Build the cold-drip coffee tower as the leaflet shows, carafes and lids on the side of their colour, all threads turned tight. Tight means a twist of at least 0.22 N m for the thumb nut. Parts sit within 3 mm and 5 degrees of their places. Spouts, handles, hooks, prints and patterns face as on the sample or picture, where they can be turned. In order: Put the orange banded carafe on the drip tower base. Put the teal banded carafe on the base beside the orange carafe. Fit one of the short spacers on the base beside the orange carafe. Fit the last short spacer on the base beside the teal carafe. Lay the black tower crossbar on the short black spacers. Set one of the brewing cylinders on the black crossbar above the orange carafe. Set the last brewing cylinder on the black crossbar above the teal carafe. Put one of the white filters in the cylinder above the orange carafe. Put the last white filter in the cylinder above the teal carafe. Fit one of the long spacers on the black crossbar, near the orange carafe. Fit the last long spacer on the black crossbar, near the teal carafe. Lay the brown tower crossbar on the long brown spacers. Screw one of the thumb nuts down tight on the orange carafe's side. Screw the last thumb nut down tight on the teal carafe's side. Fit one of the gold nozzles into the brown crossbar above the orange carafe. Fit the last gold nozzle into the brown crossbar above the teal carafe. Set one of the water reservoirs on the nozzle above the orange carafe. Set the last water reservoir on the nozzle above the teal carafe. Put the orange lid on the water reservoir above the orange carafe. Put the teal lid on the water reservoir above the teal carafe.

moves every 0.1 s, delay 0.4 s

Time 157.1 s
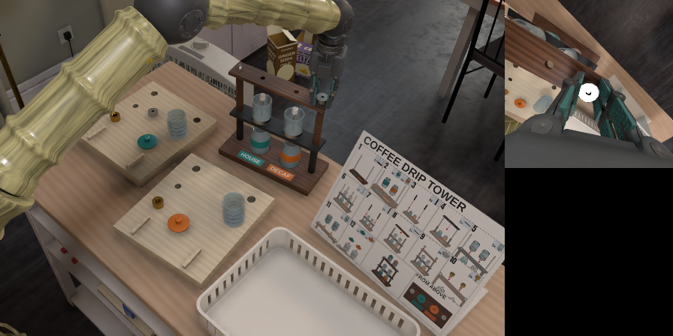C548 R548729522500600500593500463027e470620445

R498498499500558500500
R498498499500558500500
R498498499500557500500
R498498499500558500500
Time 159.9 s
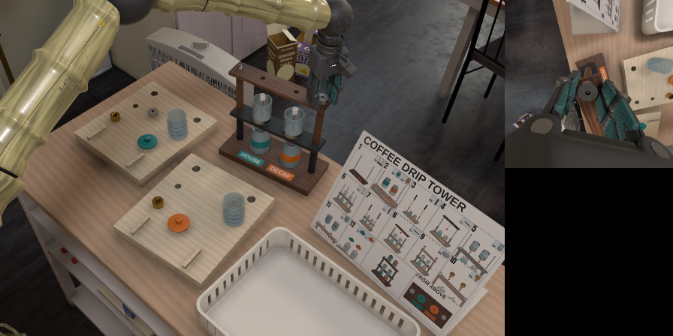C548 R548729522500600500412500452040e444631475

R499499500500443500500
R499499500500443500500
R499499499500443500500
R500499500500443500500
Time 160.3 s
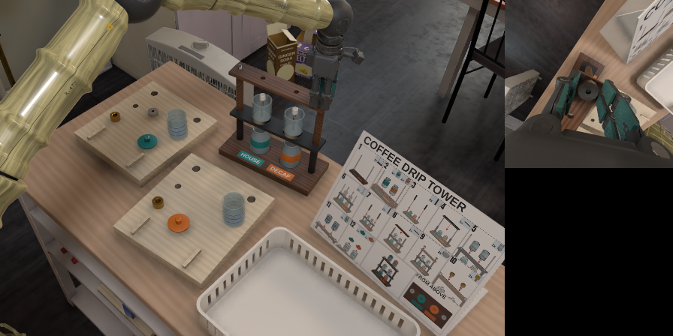C548 R548729522500600500478500402040e450626469

R499500500499443500500
R499499500499444500500e515496483
R499499501500443500500
R499499500500443500500
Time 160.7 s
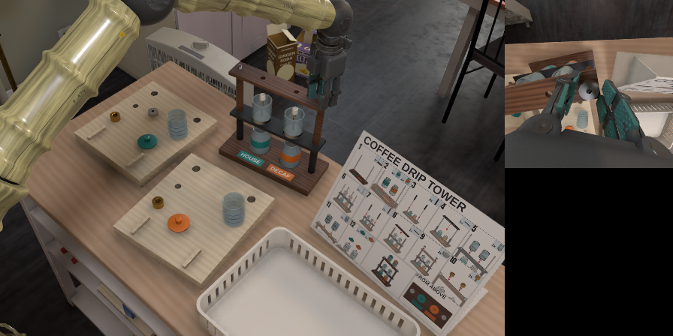C548 R548729522500600500560500420040e456622461

R499499499500444500500
R499499500500443501500
R499500500500443501500e516503482
R499500500500444500500
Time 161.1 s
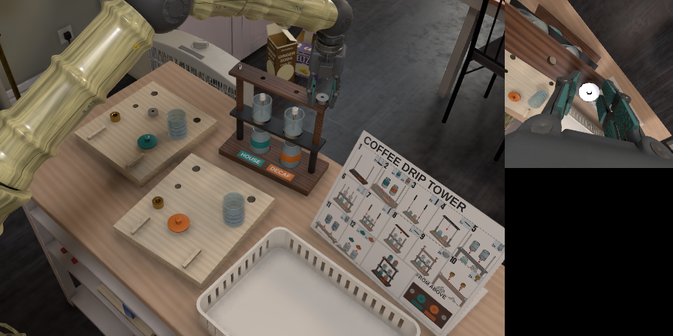C548 R548729522500600499600500493041e464620453

R498499500500443500500
R498498500500443500500
R499499500500444500500
R500500500500443500500
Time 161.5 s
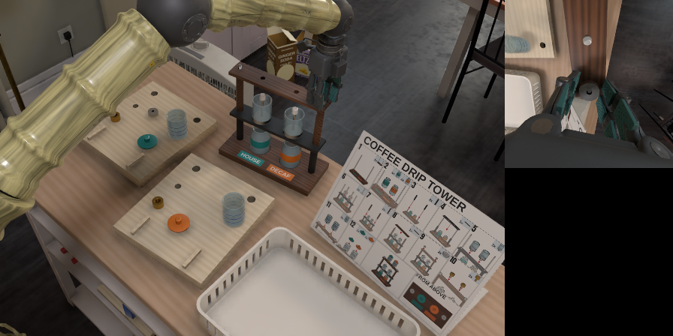C548 R548729521500600499571501571040e472620444

R500500500500443500500
R499499500500444500500
R498499500500458500500
R498499500500481500500
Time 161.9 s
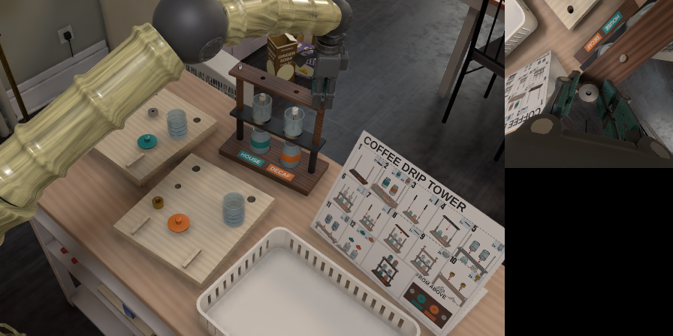C548 R548729522500600499492501600041e479622436

R499499500
hold
R499499500500501501479
R499499499500516500500
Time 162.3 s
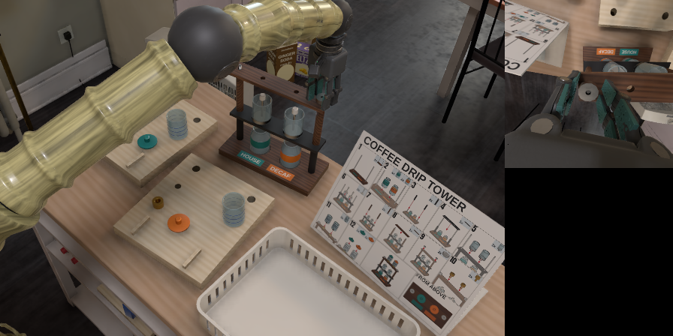C548 R548729521500600499430501571041e485626430

R499500499500539500500
R498499500500553500500
R498499500500557500500
R499499500500558500500
